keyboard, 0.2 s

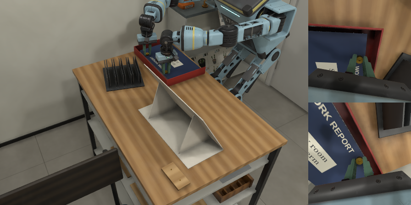R -42 976 1554, 0 100 -1, -97 0 -23, 20. L 67 978 1364, 0 100 0, -94 0 -34, 19. Base. Camera 1020, 0 66 75, 100 0 0

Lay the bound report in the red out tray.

R> x20 L> x18
